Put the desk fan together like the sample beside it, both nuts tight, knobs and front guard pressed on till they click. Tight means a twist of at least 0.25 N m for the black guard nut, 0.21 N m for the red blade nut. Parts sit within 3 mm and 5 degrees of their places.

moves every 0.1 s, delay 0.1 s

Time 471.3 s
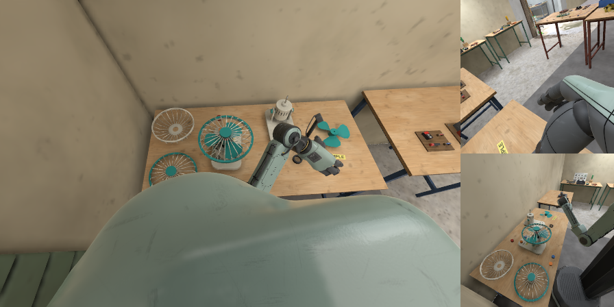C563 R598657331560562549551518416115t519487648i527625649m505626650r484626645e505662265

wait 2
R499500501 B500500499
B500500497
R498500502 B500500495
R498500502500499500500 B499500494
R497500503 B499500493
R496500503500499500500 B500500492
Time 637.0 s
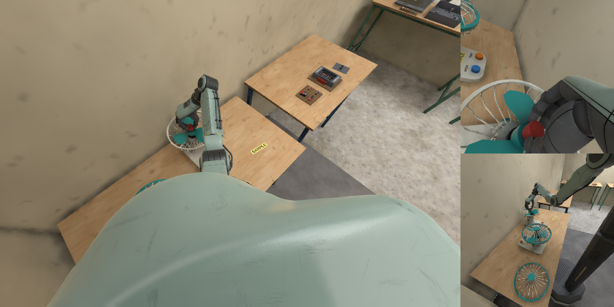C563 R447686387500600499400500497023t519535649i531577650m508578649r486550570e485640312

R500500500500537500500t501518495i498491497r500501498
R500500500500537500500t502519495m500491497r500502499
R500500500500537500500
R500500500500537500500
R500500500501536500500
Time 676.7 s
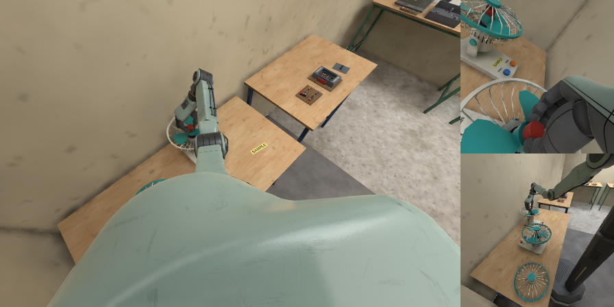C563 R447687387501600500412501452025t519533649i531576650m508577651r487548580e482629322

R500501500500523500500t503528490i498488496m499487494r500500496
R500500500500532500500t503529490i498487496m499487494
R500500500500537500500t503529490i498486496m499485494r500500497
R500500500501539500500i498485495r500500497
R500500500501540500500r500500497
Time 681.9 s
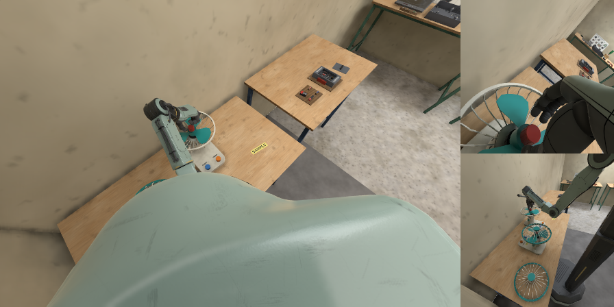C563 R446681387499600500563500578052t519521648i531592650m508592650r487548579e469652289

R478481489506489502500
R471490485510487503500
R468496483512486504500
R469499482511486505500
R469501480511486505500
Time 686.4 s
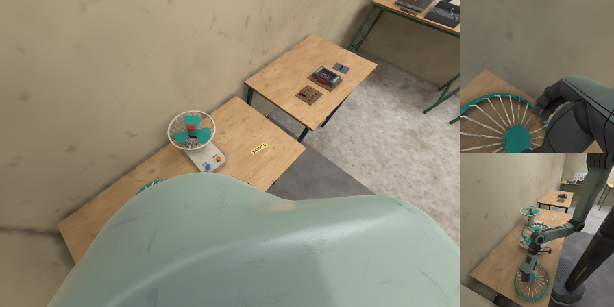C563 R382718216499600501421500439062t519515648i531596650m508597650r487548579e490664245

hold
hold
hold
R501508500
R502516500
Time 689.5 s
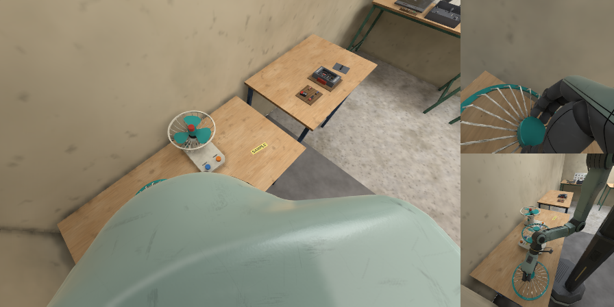C563 R383714216494600499420494440048t519521649i531588650m508589649r487550568e492664245

R500448505496504511500
R500448506497505512500
R501449508498506510500
R502449511498506506500
R501450516499507503500
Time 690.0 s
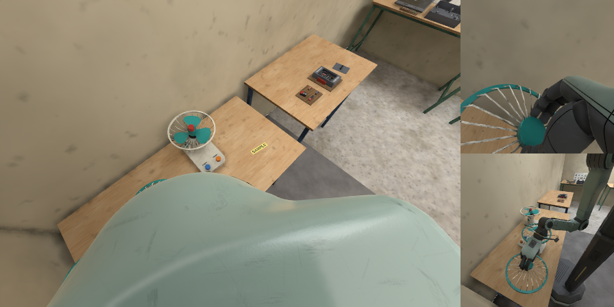C563 R383685219474596496418475448048t519521649i531588650m508589649r487552568e501664246

R500453520499509501500
R498456526499511500500
R497461533500513500500
R496466540500514500500
R496472544499515500500
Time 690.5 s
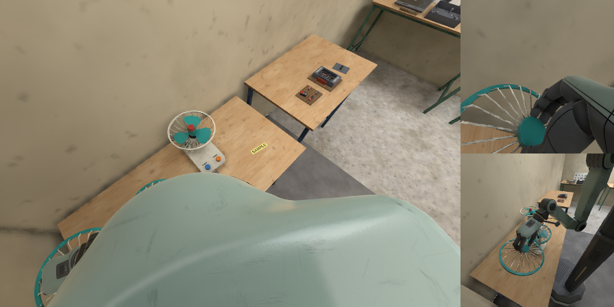C563 R382660234471596500410472466048t519521649i531588650m508589649r487552568e495664245

R496477547499516500500
R496482550500516500500
R498486552500516500500
R500489552500516500500
R503491552500517500500
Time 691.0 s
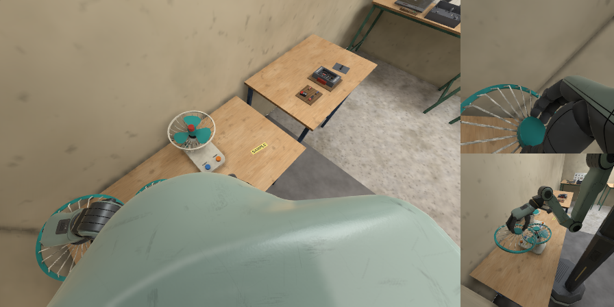C563 R381649261471595506404471495048t519521649i531588650m508589649r487552568e485664247

R505493552500517500500
R507495552500516500500
R509496553500516500500
R512498552500516500500
R515499551500516500500
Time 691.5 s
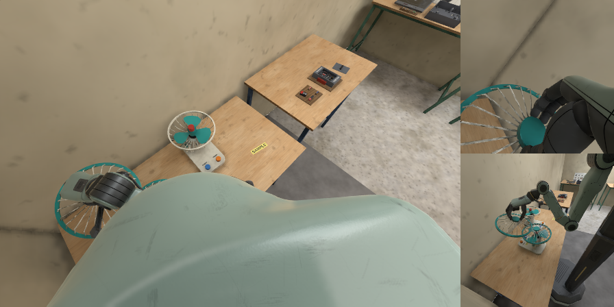C563 R386646289473595513407471524048t519521649i531588650m508589649r487552568e481664251

R517500550500516501500
R519501550500516501500
R521502549501515500500
R523502548501514500500
R524504547500514500500
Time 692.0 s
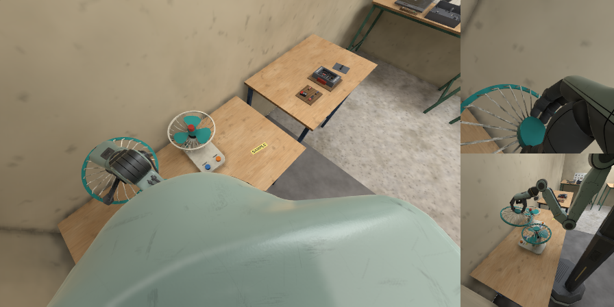C563 R397646316476595519419470549048t519521649i531588650m508589649r487552568e481663255

R526505547500514500500
R527506546500514500500
R529506544501514500500
R530507544501513500500
R530508543501513501500i498488498m500493499
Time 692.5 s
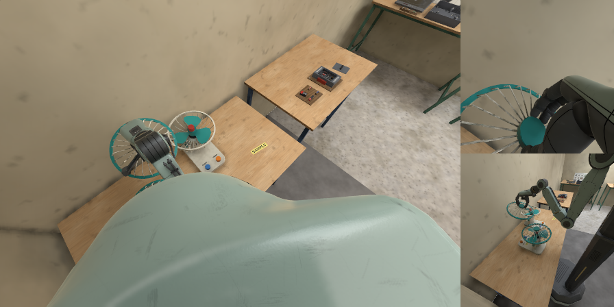C563 R412649341480595524434469569048t519521649i531588650m508589649r487552568e482663259

R531510543500513500500
R532511542499512499500
R531512542496512498500
R531513542492512496500
R530515542490511494500
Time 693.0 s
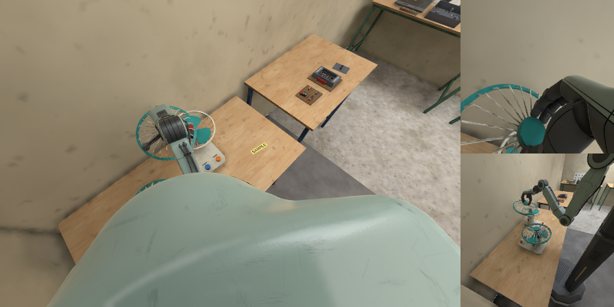C563 R430655364487596523451474583048t519521649i531588650m508589650r487552568e483662266

R529517542488511493500
R526521541488510494500
R523526539489509495500
R518528530492507496500
R510525517497505498500
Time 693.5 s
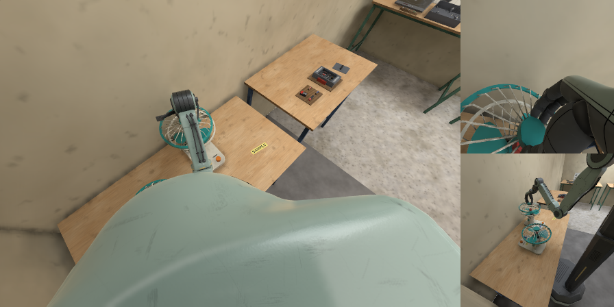C563 R445667385499600501466498594048t519522649i531588650m508589650r487552568e481656285

R503518507
hold
hold
hold
R500500500
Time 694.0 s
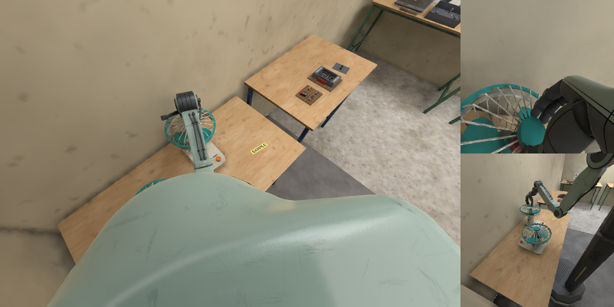C563 R447673388500600500469500595048t519522649i531588650m508589650r487552568e481655287

R500503500500500499500
R500509499501500498500
R500511498502500499500
R500510498
R500509500
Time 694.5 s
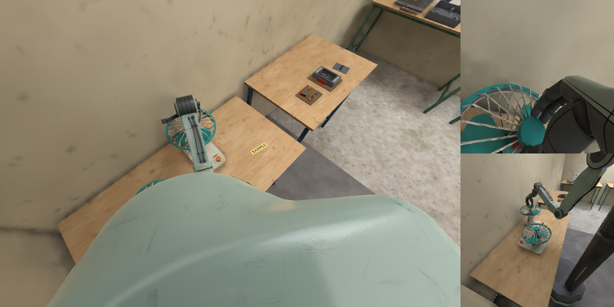C563 R447677388502600502469498595048t519522649i531588650m508589650r487552568e481656285

R500509500
R500509500
R500513500
R500516501
R500520500i499490498m500492497
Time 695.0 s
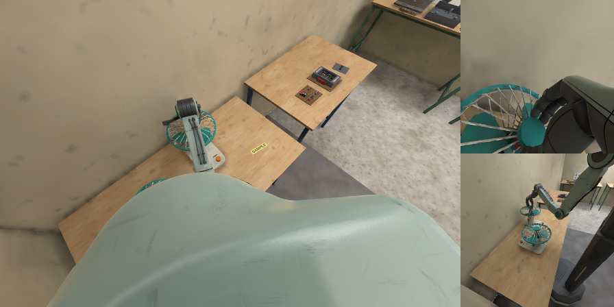C563 R447679389501600503470498595048t519520648i531587650m508588650r487552568e481657285

R500521500
hold
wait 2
R500518500
R500513500
R500507500
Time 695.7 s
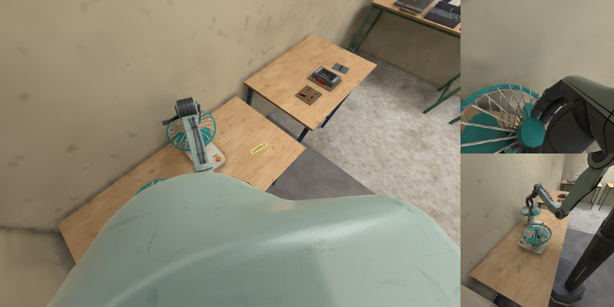C563 R446679389501600502470498595048t518520648i531587649m508588649r487552568e481656285

R500502500
R500500500
hold
R500500500
hold
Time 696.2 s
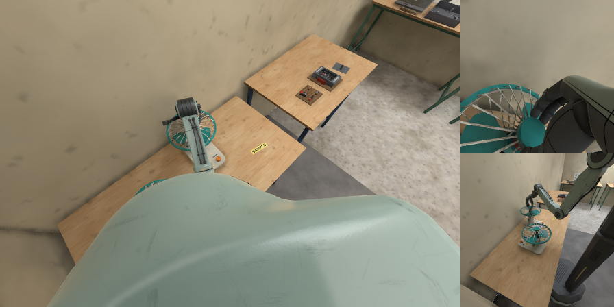C563 R447678388501600502469498595048t519520648i531587650m508588649r487552568e481656283

hold
Rt501511499i499495499m500496499
Rt500501500i500500501m500500501
Rt500499500i500501500m500501500
Ri500501500
Rt500500499i500501499m500501499
Rt500499500i500501500m500501500
Rt500496500i500505500m500505500r500500501
Rt500494500i500508500m500507500r500498505
Rt500497500i500507500m500506500r500499506
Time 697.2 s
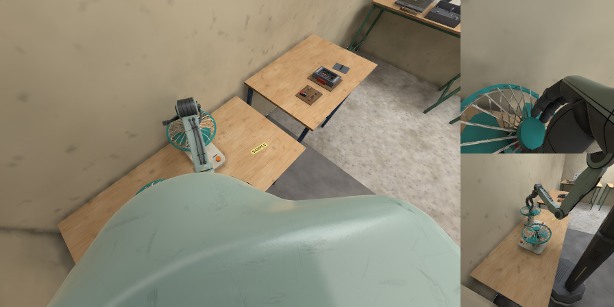C563 R447679388501600502469498595057t519516648i531592650m508592649r487552568e482656283

Rt501500500r500499506
Rr500499506
Ri500501500r500498505
R500495500r500498504
R500487500
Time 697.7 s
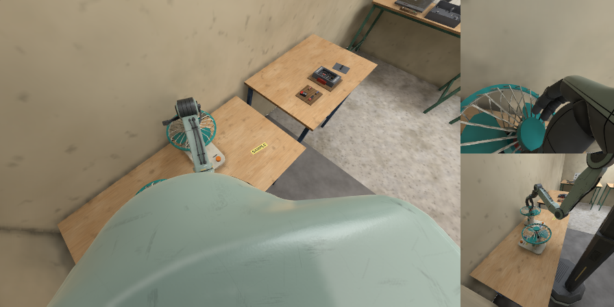C563 R447678387501600502469499595064t520514648i531597650m508597649r487549578e482656283

R501479498501500500500
R502475494502500500500
R504472487505500502500
R507470478509500504500
R510469471512500505500
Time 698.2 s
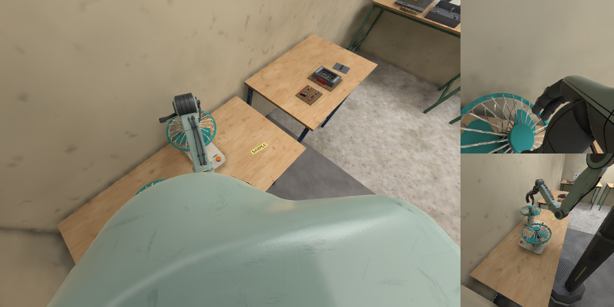C563 R448665383499600509470492595064t520514648i531598650m508597649r487548579e482657283

R511470469514500506500
R509475473512500505500
R507483481508500503500
R504490489505500502500
hold
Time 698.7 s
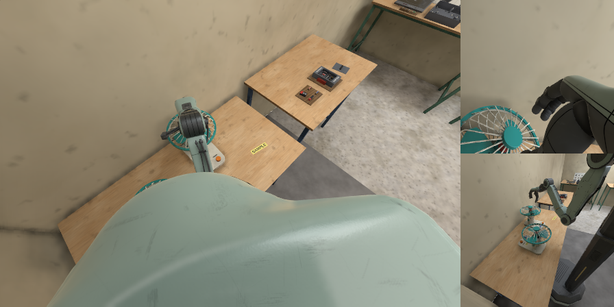C563 R452651371491595530471469591064t520514648i531598650m508597649r487548579e487662266

hold
hold
hold
hold
hold
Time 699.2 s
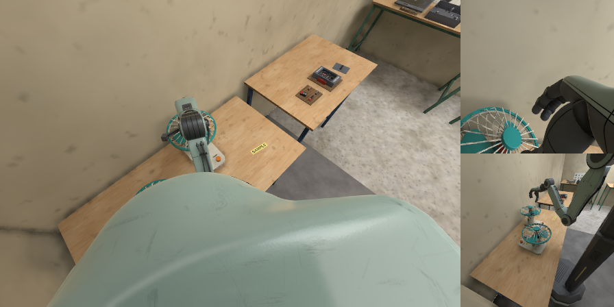C563 R452651371491595530471468590064t520514648i531598650m508597649r487548579e487663264

hold
hold
hold
hold
hold
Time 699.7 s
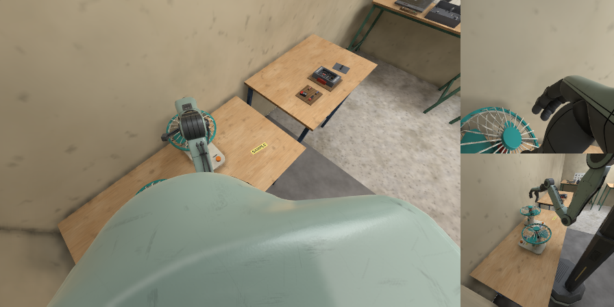C563 R452651371491595530471468590064t520514648i531598650m508597649r487548579e487663264

done
